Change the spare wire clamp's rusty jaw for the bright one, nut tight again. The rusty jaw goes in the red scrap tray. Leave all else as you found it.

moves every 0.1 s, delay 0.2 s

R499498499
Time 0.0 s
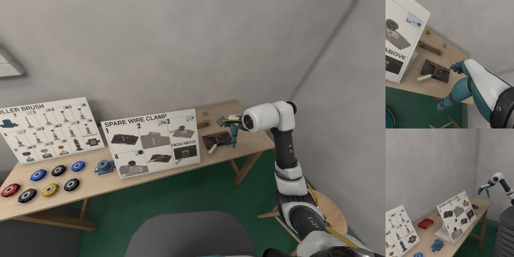C547 R536612343500600500495500600096t515488623i521606624m504606625r487607622l472604602e574616273

hold
Ri501500500r500489501l500498501
Ri502500500m501500500r500458494l502476507
Rm502500500r502436467l506446496
Rm502500500r503448447l507438468
Ri501500500r502476456l504462454
Rl502488462
Rl500500484
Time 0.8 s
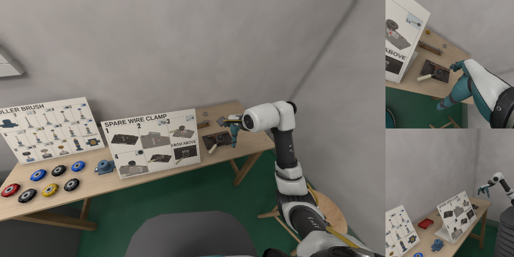C547 R536612343500600500495500600096t515488623i523606624m506606625r489543592l477551598e574616273

Rr500501495l501500495
R498499499r500500498
R497499499500500501500r500500498
R495499499501500503500r500500498l500500499
R492499498501500505500r500500498
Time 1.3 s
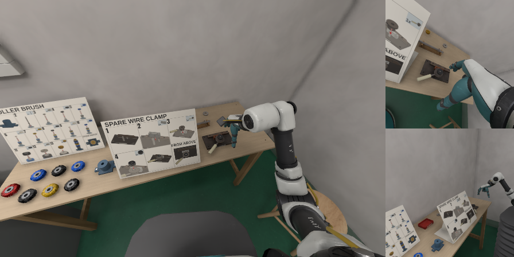C547 R536612343500600500495500600096t515488623i524605624m506606625r490540568l479539560e574616273

R489499497501500507500
R486499497500500510500
R483499496500500513500
R480498496500500515500
R478497494500501518500
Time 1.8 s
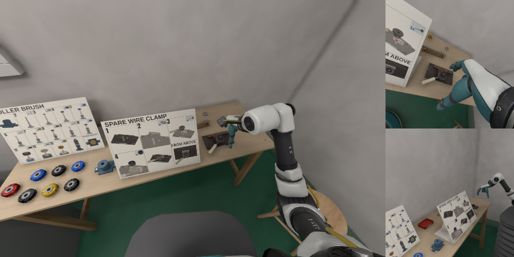C547 R532612343490600501495499600096t515488623i524605624m506606625r490540566l479539559e575617272

R475495493498501521500
R474493491497502524500
R473489490496503526500
R474486488494503529500
R474482487492504532500
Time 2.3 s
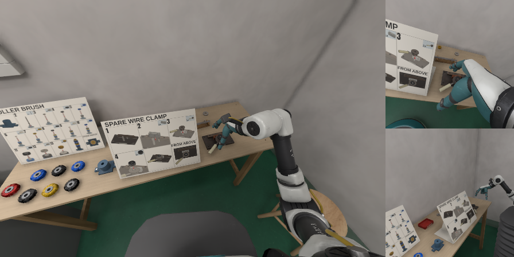C547 R520611340460591499497499600096t515488623i524605624m506606625r490540566l479539559e576618268

R476478487489505535500
R479473487486506537500
R484469489484506539500
R490466491481507541500
R497463494477508543500
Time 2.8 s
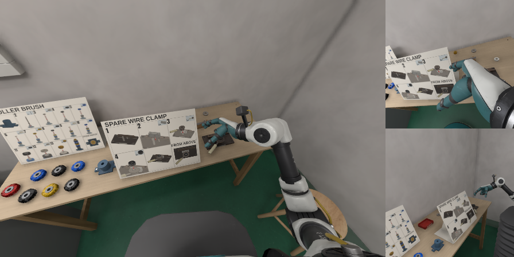C547 R507600334418556493501515599096t515488623i524605624m506606625r490540566l479539559e579620261

R504462498474508544500
R513461503471509547500
R523464509469509548500
R532469515466510549500
R541476520464510550500
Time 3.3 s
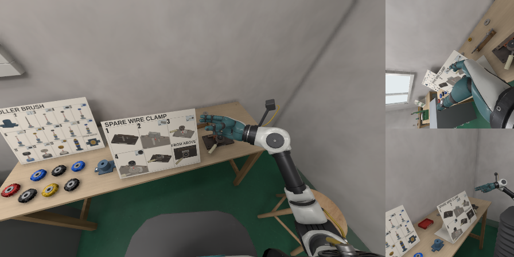C547 R506580333401484498490550586096t515488623i524605624m506606625r490540566l479539559e583620252

R549484525463510551500
R555495528462510551500
R560506531462511552500
R564517531462512553500
R566527529463513553500
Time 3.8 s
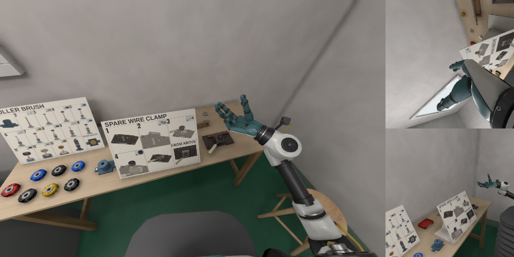C547 R529568345446427542449568552096t515488623i524605624m506606625r490540566l479539559e588618243

R565535526464513552500
R562540523466514551500
R557543518468515549500
R552545514470516547500
R545545509471517545500
